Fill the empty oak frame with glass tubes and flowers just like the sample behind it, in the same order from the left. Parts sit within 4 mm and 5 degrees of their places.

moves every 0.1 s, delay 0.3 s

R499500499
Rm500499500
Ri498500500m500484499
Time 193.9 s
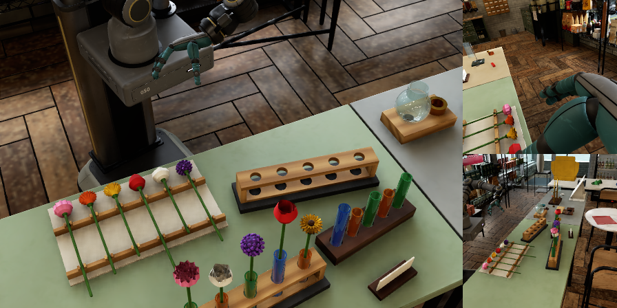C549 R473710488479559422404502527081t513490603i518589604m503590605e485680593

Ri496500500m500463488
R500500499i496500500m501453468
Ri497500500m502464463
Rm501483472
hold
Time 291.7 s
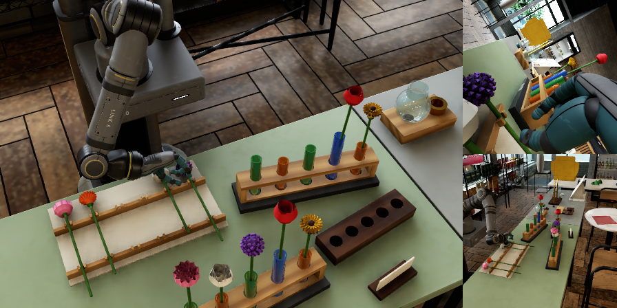C549 R475759456555583495579450535008t513525604i513554605m506537562e455674490

hold
R500500500
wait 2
R505506500
R509513499
R513518499
R513519499
R511516499
R508512499
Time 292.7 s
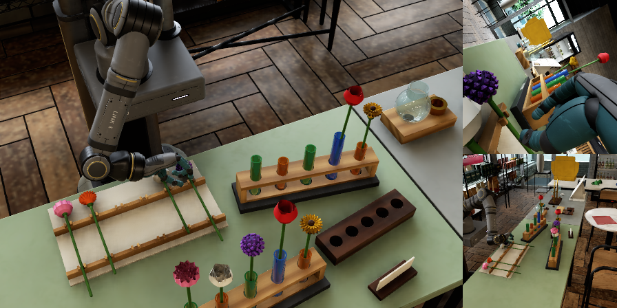C549 R476761456555583495579450535008t513525604i513554605m506537562e456675489

R504506499
hold
hold
Rt500501500i500498500
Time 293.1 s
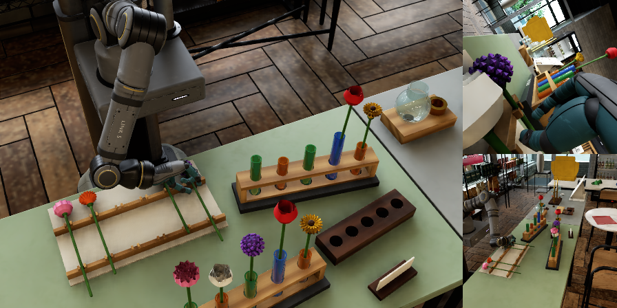C549 R480768455555583495579450535008t513525604i513554605m506537562e458679487

Rt500504500i501496500
hold
Ri500496500
Rt500503500i500496500
Rt500503500i500496500
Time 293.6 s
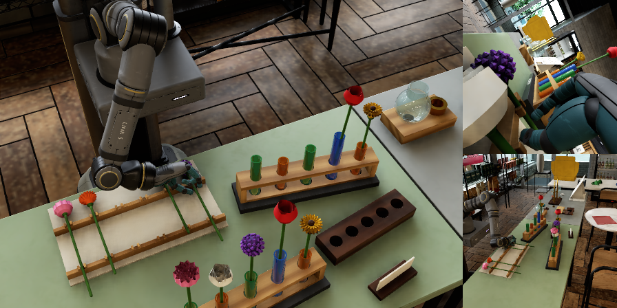C549 R481768455555583495579450535005t513527604i513552605m506537562e458680487

Rt500503500i501496500
Rt500503500i501496500
Ri500499500
Rt500503499i500496498m500500499
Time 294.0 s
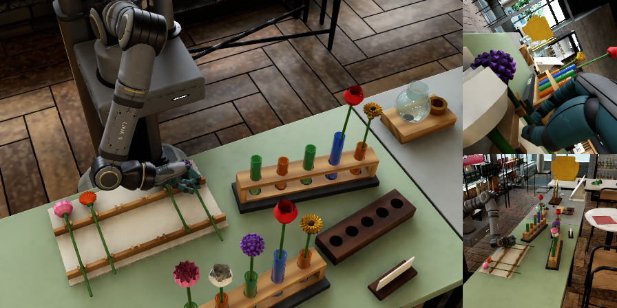C549 R481768455555583495579450535000t513530604i513548605m506537562e458680487

R500498500m500500497
R500489500t500504499i501495499e503494505
R501479500501501499500m500500497
R505472498503504497500m500500498
R511471497507507495500m500500498
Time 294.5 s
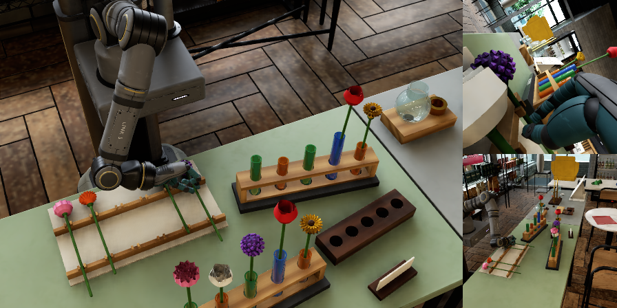C549 R481768455555583495579450535000t513531604i514546605m506537561e458680487

R516474496510511493500
R520477496513513491500
R522480496514514490500
R522481496514515490500
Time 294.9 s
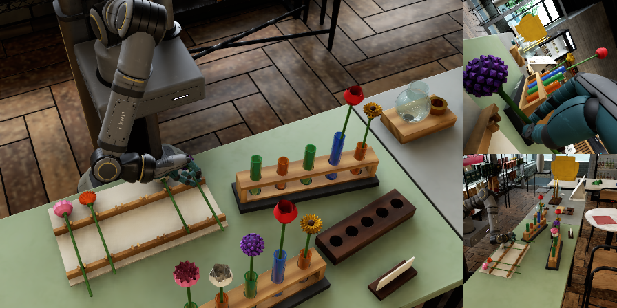C549 R483760455557582495579447530000t513531604i514546606m506537558e458675491

R523481496514515490500
R523481497514515490500
R522481496514515490500
R522481497513515490500
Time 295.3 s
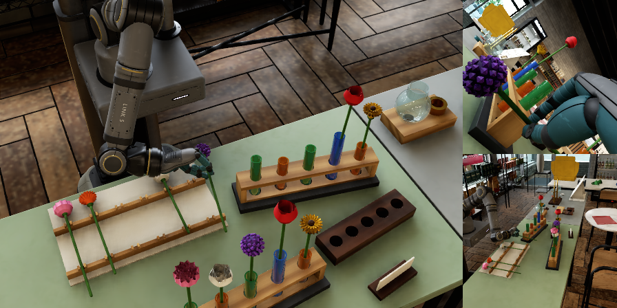C549 R490752453565576498576435507000t513531604i514546606m506537557e457671493

R522482497513515490500
R523482497514515489500
R523481497514515489500
R522481497514515490500
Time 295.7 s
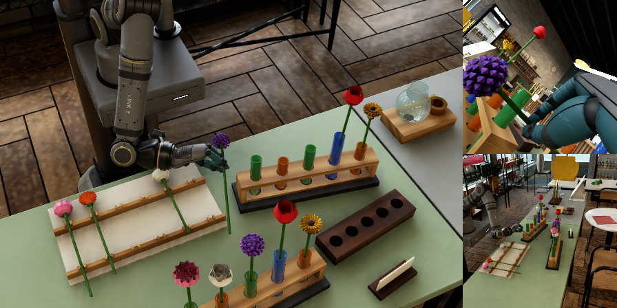C549 R499745452574568497566427482000t513531604i514546606m506537557e456667496

R522481498514515490500
R522481499514515490500
R523481499514515490500
R523481499514515490500t501505498
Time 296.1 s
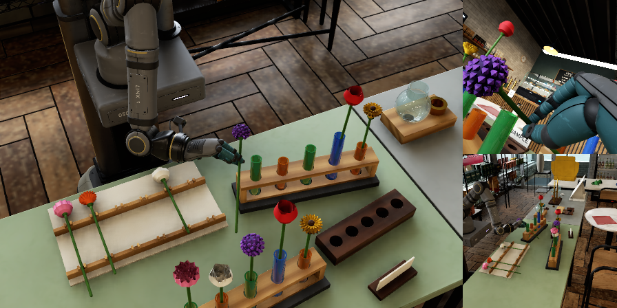C549 R508738451581558494551425458000t513531604i514546606m506537557e456663500

R523481500514515490500
R523481501513515490500
R522481504513515490500
R522480505514515490500
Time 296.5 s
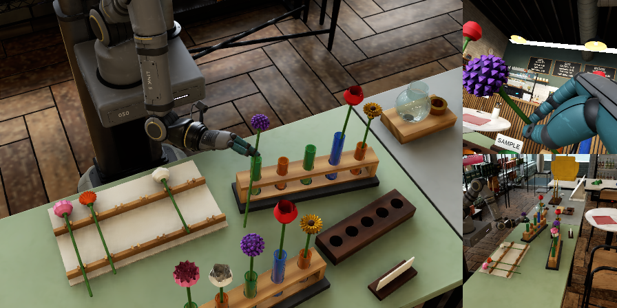C549 R516731450586549487532429437000t513531604i514546606m506537557e456659505

R521479507514515490500
R520478508514516490500
R518477509514516490500
R517477509514515490500t501504499
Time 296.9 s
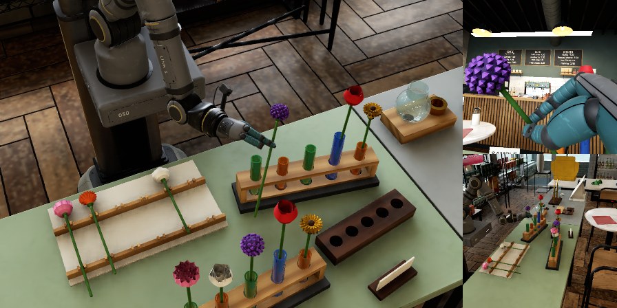C549 R525724451589541479510438422000t513532604i514546606m506537557e456655511

R517477509514515490500
R517476509514515490500
R517476510514515490500
R516476510514515490500
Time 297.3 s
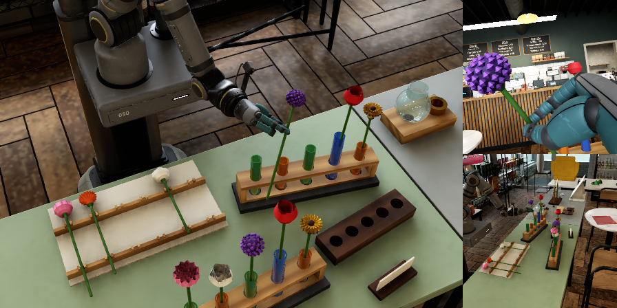C549 R532716454588534469487453413000t513532604i514546606m506537557e455652519

R516476510514515490500
R516475509514516490500
R516475509514515491500
R514477509513514491500
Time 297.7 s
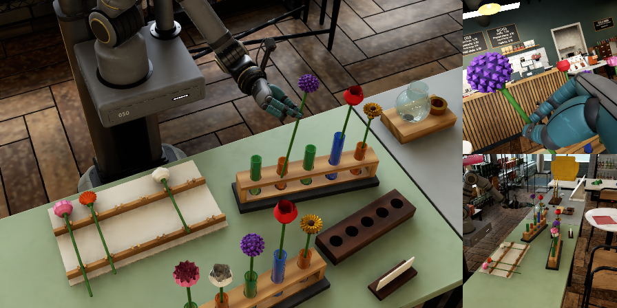C549 R538707457586530458466471410000t513531604i514546606m506537557e454650525

R512482507511512492500
R510489506509509494500
R507499504
R504507502502502499500
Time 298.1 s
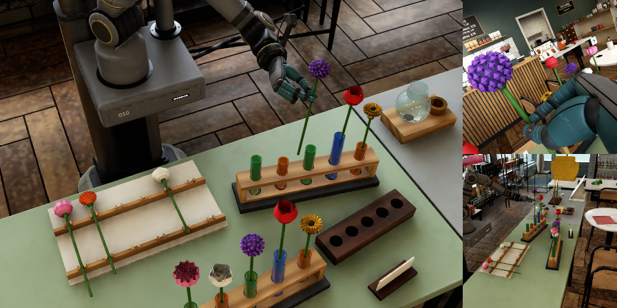C549 R544698460580528447448491415000t513531604i514546606m506537557e455650527

R501507501
hold
R499501499
hold
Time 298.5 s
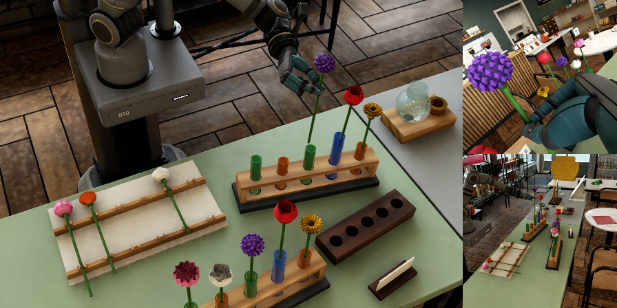C549 R547697462577528443441501420000t513531604i514546606m506537557e458651527

hold
hold
hold
hold
